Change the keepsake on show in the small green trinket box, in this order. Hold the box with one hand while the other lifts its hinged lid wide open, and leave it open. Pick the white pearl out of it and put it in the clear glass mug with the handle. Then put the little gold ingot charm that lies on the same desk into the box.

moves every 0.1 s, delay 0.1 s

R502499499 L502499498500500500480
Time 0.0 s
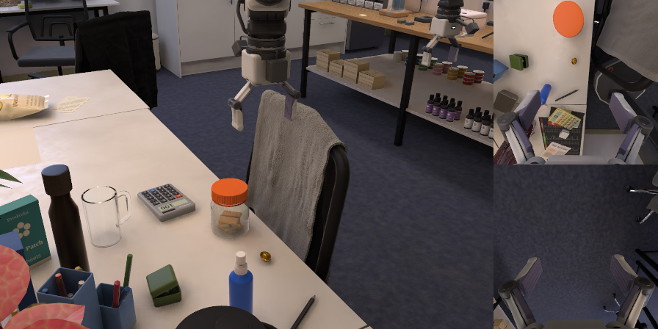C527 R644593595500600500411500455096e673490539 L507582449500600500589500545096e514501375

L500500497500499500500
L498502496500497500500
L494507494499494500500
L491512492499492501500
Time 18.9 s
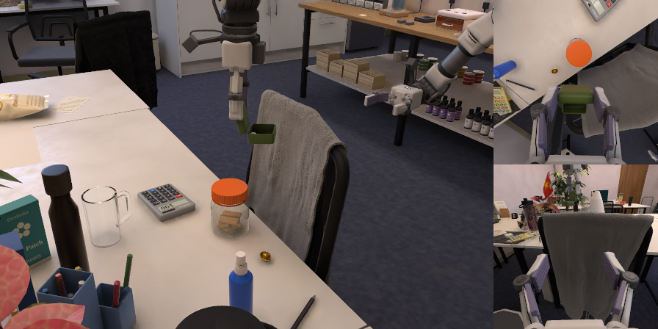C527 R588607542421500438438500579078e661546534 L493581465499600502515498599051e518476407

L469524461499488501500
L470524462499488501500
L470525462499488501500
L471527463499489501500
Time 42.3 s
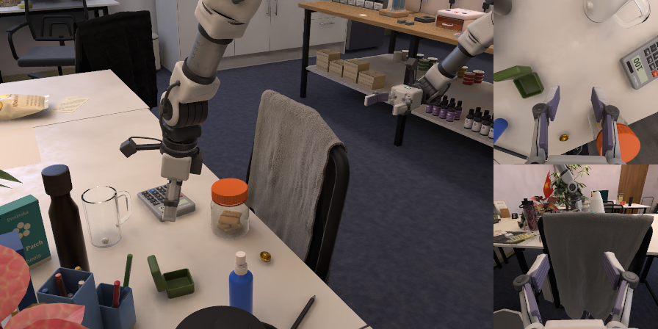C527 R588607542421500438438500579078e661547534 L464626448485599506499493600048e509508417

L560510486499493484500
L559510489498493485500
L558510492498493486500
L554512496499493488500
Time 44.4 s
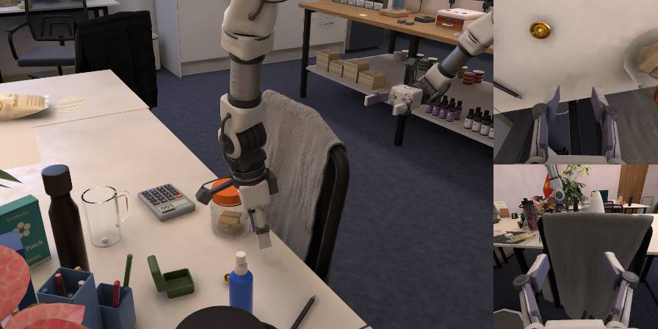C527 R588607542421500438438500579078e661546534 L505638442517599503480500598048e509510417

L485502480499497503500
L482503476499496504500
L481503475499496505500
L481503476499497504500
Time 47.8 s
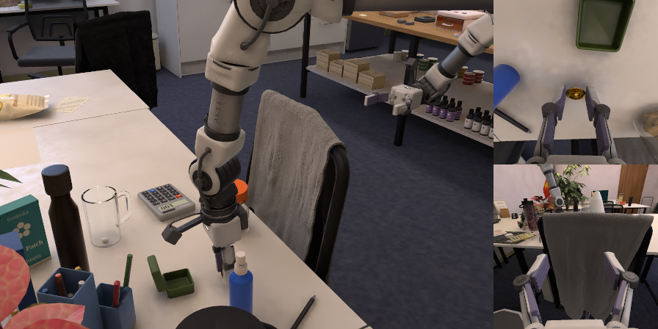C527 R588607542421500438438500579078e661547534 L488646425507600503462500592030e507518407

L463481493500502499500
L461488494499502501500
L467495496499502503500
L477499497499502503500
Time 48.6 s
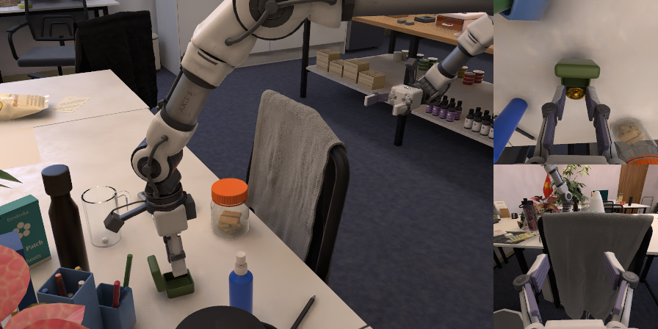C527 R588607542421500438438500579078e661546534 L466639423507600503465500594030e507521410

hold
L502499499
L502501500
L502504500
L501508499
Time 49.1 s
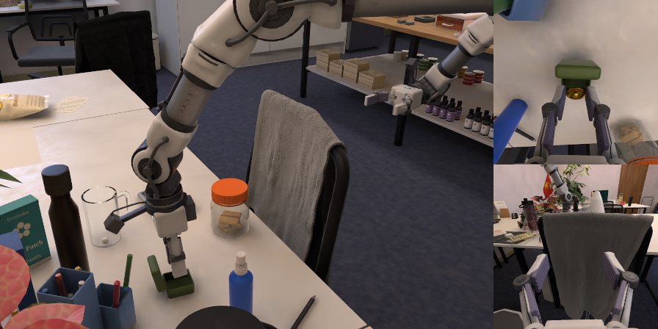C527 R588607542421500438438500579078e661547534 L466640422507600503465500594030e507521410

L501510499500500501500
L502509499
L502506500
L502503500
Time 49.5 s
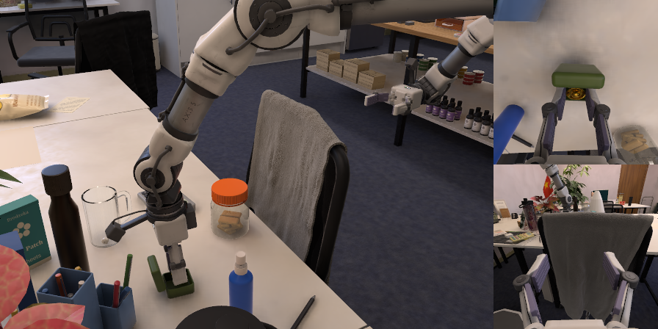C527 R588607542421500438438500579078e661547534 L466645422506600503465500594030e508526413

hold
hold
L501498499
hold
hold
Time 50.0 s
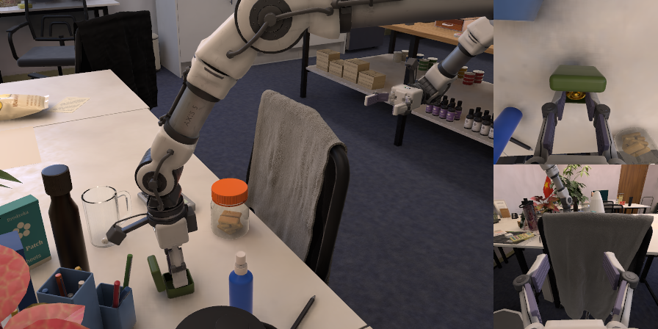C527 R588607542421500438438500579078e661546534 L466646422506600503465500594030e508527414

L502498500500500500510
L502498500500500500506
hold
hold
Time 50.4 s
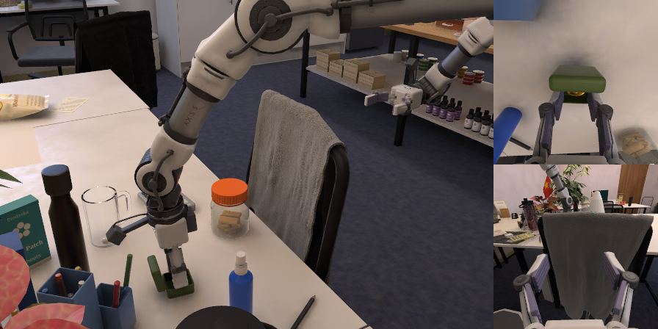C527 R588607542421500438438500579078e661547534 L466646423506600503465500594037e508527415

L501496499
L501492499
L501486499
L502479500
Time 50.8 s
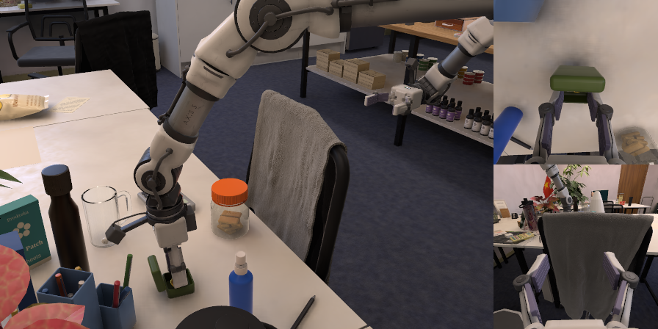C527 R588607542421500438438500579078e661547534 L465645422506600503465500594036e508526414

L503472502500500500514
L505465504
L508460508
L512457513
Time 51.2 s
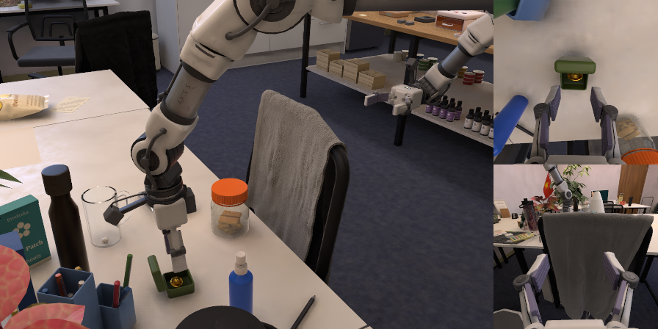C527 R588607542421500438438500579078e662547534 L466634424506600503465499594050e507516405

L514460515
L514465514
L513472512
L510480508
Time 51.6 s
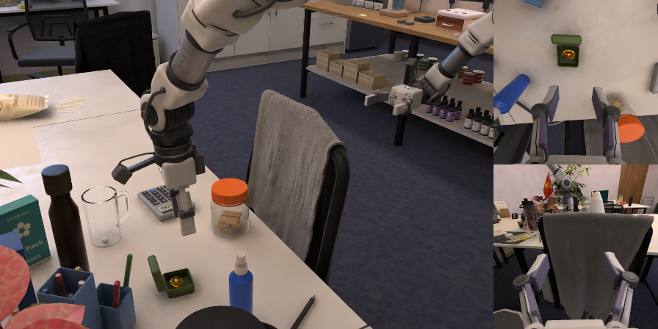C527 R588607542421500438438500579078e662547534 L470619430506600503465499594050e509507392

L506488503
L504494500
hold
hold
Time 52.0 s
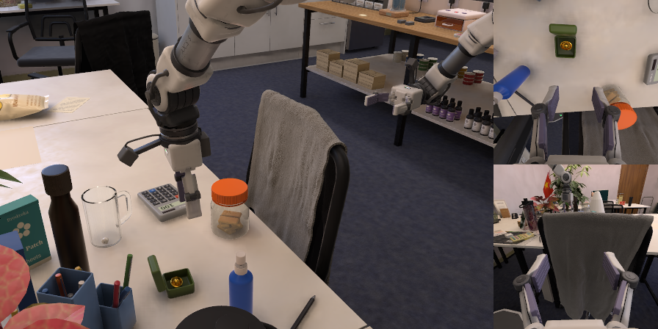C527 R588607542421500438438500579078e662547534 L472613432506600503465500594050e510506388

hold
hold
hold
L503498498
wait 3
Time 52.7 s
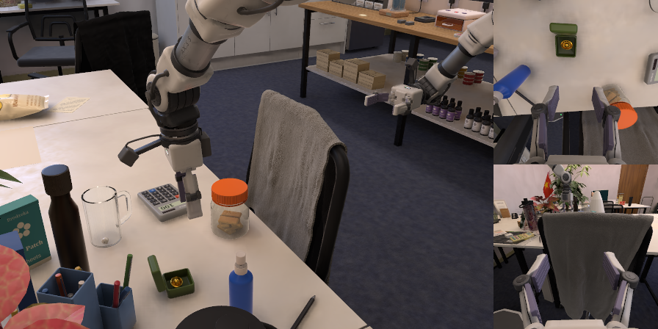C527 R588607542421500438438500579078e662547534 L473614432507600503465500594050e510506387

hold
hold
hold
hold
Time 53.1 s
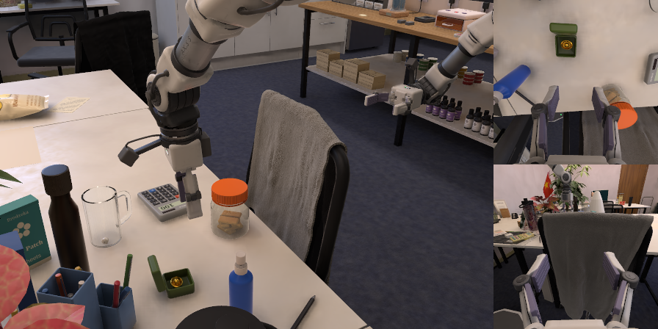C527 R588607542421500438438500579078e662547534 L473613432507600503465500594050e510506387

hold
hold
hold
hold
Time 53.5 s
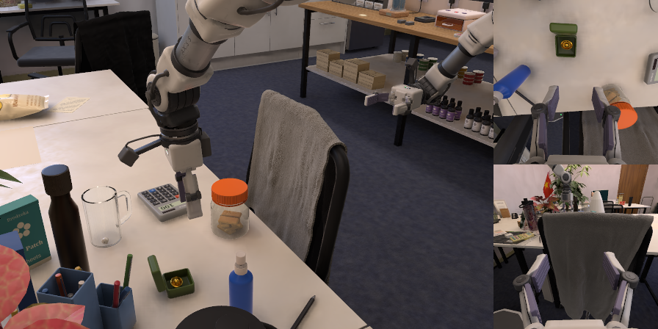C527 R588607542421500438438500579078e662547534 L473613432507600503465500594050e510506387

done
